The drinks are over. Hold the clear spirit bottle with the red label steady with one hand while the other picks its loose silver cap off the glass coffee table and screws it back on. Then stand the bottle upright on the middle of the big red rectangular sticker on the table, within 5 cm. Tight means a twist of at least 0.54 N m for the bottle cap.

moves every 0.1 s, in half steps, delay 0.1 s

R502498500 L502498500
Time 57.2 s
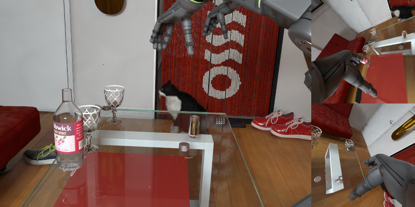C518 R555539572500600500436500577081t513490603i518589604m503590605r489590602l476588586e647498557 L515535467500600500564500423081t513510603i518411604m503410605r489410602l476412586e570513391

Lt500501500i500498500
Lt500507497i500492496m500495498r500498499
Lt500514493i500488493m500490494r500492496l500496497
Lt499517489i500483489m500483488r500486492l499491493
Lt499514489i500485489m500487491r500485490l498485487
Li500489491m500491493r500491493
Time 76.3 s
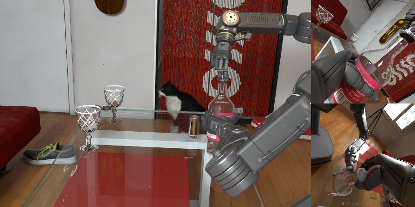C518 R562572552500600500469500405032t513516605i521560605m505561605r491536547l482535543e641530575 L561608551541507591591500459081t514516601i518414605m504417606r489418603l477419589e548598430

R502514500
R502512500
R502510500
R502508500
hold
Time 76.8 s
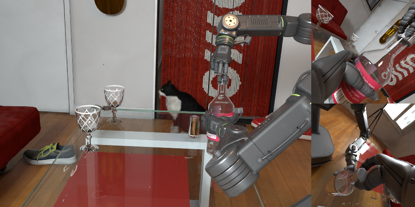C518 R562574552499600500468500405032t513516605i521560605m505560605r491536547l482535543e641531575 L561608551541507591591500459081t514516601i518414605m504417606r489418603l477419589e547598430

hold
hold
R502496500
R502488500
R502486502
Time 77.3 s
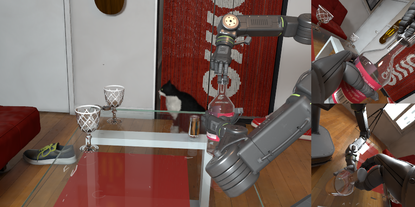C518 R562574552499600500468499405032t513515605i521560605m505560605r491536547l482535543e641531575 L561608551541506591591500459081t514516601i518414605m504417606r489418603l477419589e548598430

R502486504
R502492502m501493498
R502500502t500516497i498492499
R502506500
R502510500
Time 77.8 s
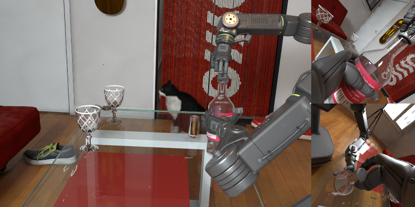C518 R562573552500600500469500405032t513515605i520560606m506561605r491536547l482535543e641531575 L561608551541507591591500459081t514516601i518414605m504417606r489418603l477419589e547598430

R502510500 Lt496480504i498521503m500515499r501508501l500503501
R502510500
R502508500
hold
hold
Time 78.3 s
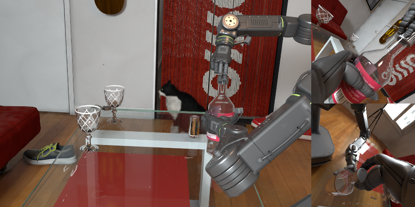C518 R562575552499600500468499405032t512515605i520560606m506561605r491536547l482535543e641532576 L561608551541506591591500459081t514516601i518414605m503417606r490418603l477419589e548598430

R502496502
R502488500
R502486498
R500488494
R500494494
R500502496
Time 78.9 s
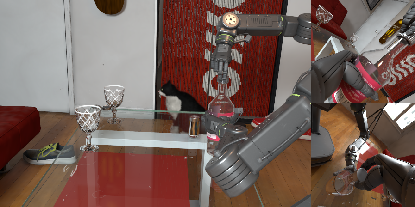C518 R562573552500600500469500405032t512515605i520560606m506561605r491536547l482535543e641531575 L561608551541506591591500459081t514516601i518414605m503417606r490418603l477419589e547598430

R502506498t502516497i499492498m499492498
R502510500
R502512500
R502512500
hold
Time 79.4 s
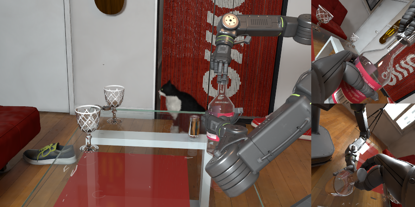C518 R562574551500600500468500405032t513515605i520560606m505560605r491536547l482535543e640532575 L561608551541506591591500459081t514516601i518414605m503417606r490418603l477419589e548598430

hold
hold
Li499521503l500501501
hold
Ll500503501
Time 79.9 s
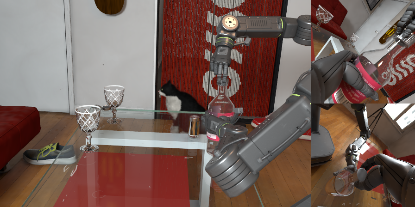C518 R562575551500600500469500405032t513515605i520560606m505560605r491536547l482535543e640532575 L561608551541506591591500459081t514516601i518414605m503417606r490418603l477418589e548598430

R502502500e498496498
R502506500
R502510500
R502510500
R502510500500522500500
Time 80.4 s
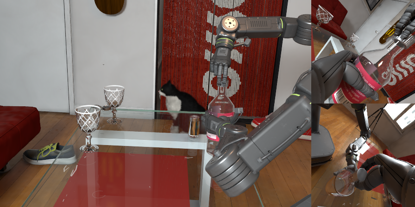C518 R562577551500600500469500405032t513515605i520560606m505560605r491536547l482535543e640532575 L561608551541507591591500459081t514517601i518414605m503417606r490418603l477419589e548598430

R502506500500564500500
R502502502500604500500
R504500500500628500500
R504500500498636502500t500516497
R504500498498636504500
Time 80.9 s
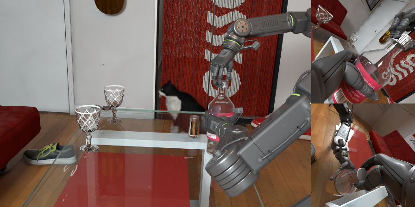C518 R562578551501600501424502435032t513515605i520560606m505560605r491536547l482535543e649526579 L561608551541507591591500459081t514516601i518414605m503417606r490418603l477419589e548598430

R502500498498634504500e498336384 Ll499501501
R504498500498632502500e471342338
R504498502500632502500e454374323
R504498504500636502500e450422345 Ll499504501
R502498504502640502500t504516496e447470393
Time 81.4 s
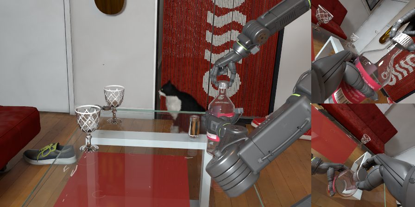C518 R562578550501600499402502522032t510515605i520559605m505561605r491536547l482535543e649497558 L561608550541506591591500459081t513516601i518414605m503417606r490418603l477419589e548598430

R500498504504642504500e444510448 Li499521503l500502501
R500498502506642504500e437542486
R500496500504640502500e429568511
R502496498504624502500e433578517 Ll500504502
R504496498502584500500
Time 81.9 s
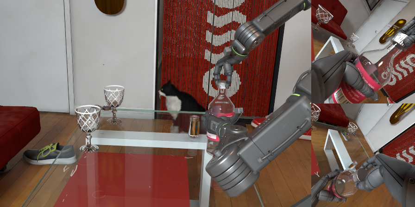C518 R562578551500600499463500593032t512516604i520560606m505561606r491536547l482535543e638497546 L561608551541506591591500459081t513516601i518414605m503417606r490418603l477419589e548598430

Ll500502501
hold
R504498498500506500500
hold
R502496500
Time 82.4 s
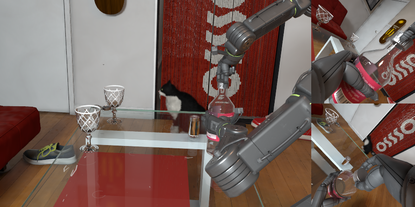C518 R562578551500600500490500599032t512516604i520560606m505561606r491536547l482535543e632505547 L561608551541506591591500459081t513517601i518415605m503417606r490418603l477419589e548598430

Rt502513498i499493498m500493498
Rt501505499i500497499m500497499
Rt500499500i500501500m500501500
Rt500499500i500501500m500501500
Rt500498500i500502500m500502500
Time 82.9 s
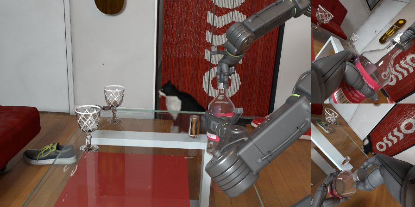C518 R562578551500600500490500600035t513514604i520562606m505563606r491536547l482535543e632505547 L561608551541506591591500459081t513516601i518414605m503417606r490418603l477419589e548598430

Rt500498500i500502500m500502500
Rt500496500i500504500m500504500
Rt500494500i500508500m500507500r500498502l501498502
Rt500496500r500498505l500499505
Rm500503499l500499503
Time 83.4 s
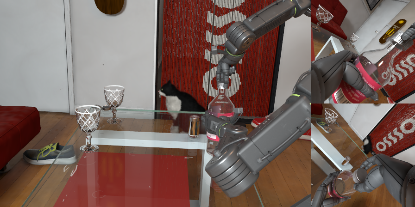C518 R562578551500600500490500600047t512509604i520569606m505569606r491534548l482533544e632505547 L561608551541506591591500459081t513516601i518414605m503417606r490418603l477419589e547598430

R502500500500496500500l500500502
R502500500500464500500r501500502l500500501e517514547
R502500500500422500500e543536599
R502500500500388500500r500500502l501500501
R502498502500370502500r500500503l501500503
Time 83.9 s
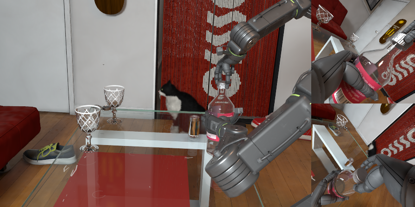C518 R562578551501600500467500594050t512508604i520571606m505570605r492534553l482533547e635506553 L561608551541506591591500459081t513516601i518414605m503417606r490418603l477419589e548598430

R502498500500364502500r500500502l500500501
R504498498500360502500l500500502
R504498500498360500500
R504498500498360502500
R500498502498360502500
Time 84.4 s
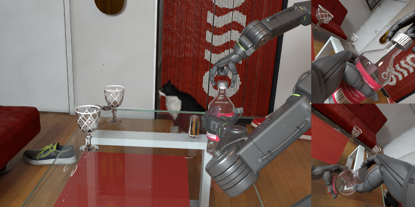C518 R562578551502600500404501528050t512508604i520571606m505570605r492534555l482533550e650515574 L561608551541507591591500459081t513516601i518414605m503417606r490418603l477419589e548598430

R500498502498360504500
R500498504498360504500
R500498502496360502500e456600505
R500498500496360500500e437574480
R500500498494362500500e415534456
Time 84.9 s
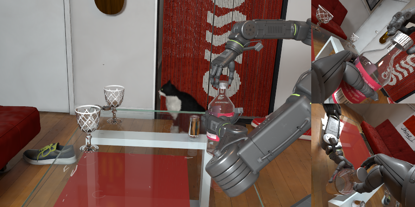C518 R562578552501600502422502437050t512508604i520571606m505570605r492534555l482533550e652535583 L561608551541507591591500459081t513516601i518414605m503417606r490418603l477419589e548598430

R502498496494394502500
R502496496496436502500
hold
hold
R502498500500498500500
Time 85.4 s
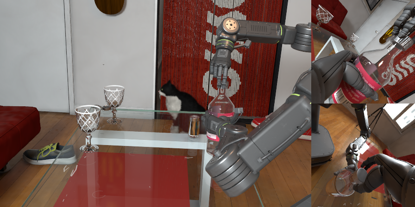C518 R562578551500600499468499405050t512508604i520571606m505570605r492534555l482533550e640539577 L561608551541506591591500459081t513516601i518414605m503417606r490418603l477419589e548598430

R502500500
Re498494498
hold
hold
hold
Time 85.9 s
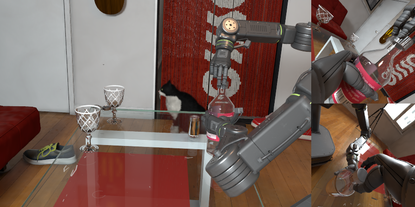C518 R562578551500600499469499405050t512508604i520571606m505570605r492534555l482533550e640539577 L561608551541506591591500459081t513516601i518414605m503417606r490418603l477419589e548598430

hold
Rt500505500i500497499m500496500
Rt500506500i500496499m500495500
R502498500i500495500m500495500
Rt500504500i500495500m500495500
Rt500504500i500495500m500495500
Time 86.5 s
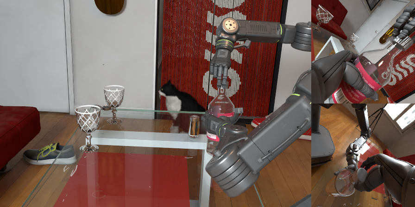C518 R562578551500600499469499405041t513513604i520567605m505566605r492534555l482533550e640538577 L561608551541506591591500459081t513516601i518414605m503417606r490418603l477419589e548598430

Rt500504500i500495500m500496500
Rt500499500i500496500m501500500
Ri500496500m500501500
Rt500504500i499500500m500498500
Rt501511499i499498500m500495499r500500498l500500498
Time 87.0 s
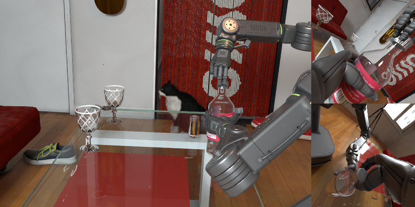C518 R562578551500600499469499405036t513513604i520561605m506563605r492534555l482533550e640538577 L561608551541506591591500459081t513516601i518414605m503417606r490418603l477419589e548598430

R502500500500516500500t500508499m500496499
R500500500500556500500t500507499i500496499r500500497l501500498
R502500500502596500500t500507499m500496499l501500498e568456533 Lt498480504i499522503r500508501
R502498500500624500500t501508499m500495499r500500498
R504498500500634502500t501510499i499496500r500500498l500500498e569394505
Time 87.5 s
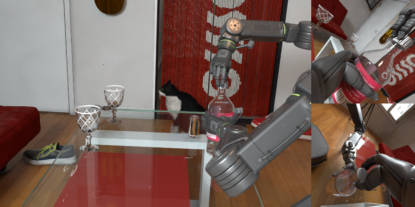C518 R562578551501600500447501415034t512516604i520561605m506562605r492534552l483533548e645536580 L561608551541506591591500459081t514516601i518414605m503417606r490418603l477419589e548598430

R502498498498638504500t501511498i499495499m499494498r500500498l500500498
R504498498498638504500r500500498e515338425
R504498500498636504500t502511498r500500498l500501498e491350400
R504498500498634504500m500495499e474398410
R502496502500636504500e460460441
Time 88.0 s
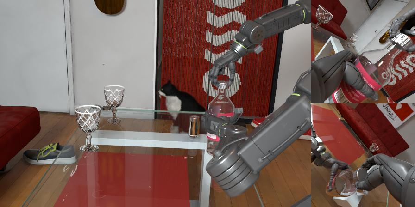C518 R562578551501600501400501493033t511516604i520561605m505562605r492533549l482533545e653510573 L561608551541506591591500459081t514516601i518414605m503417606r489418603l477419589e548598430

R500496502502638504500r499501499l500501499e443504464
R498496502502640504500
R498496500502642504500e418526449
R500496498502642502500
R502496498502628500500r500501499l500500499e420512417
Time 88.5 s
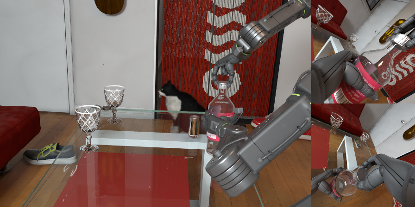C518 R562578551500600499436501577033t512516604i520561605m505562605r491534548l482535543e642506562 L561608551541506591591500459081t514516601i518414605m503417606r489418603l477419589e548598430

R504496496502590500500
hold
hold
hold
hold
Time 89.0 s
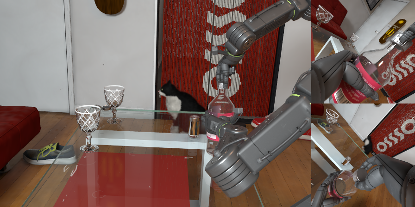C518 R562578551499600500489500599033t512516604i520561605m505562605r491535547l482535543e632508551 L561608551541506591591500459081t514516601i518414605m503417606r490418603l477419589e548598430

hold
hold
hold
hold
R504494500
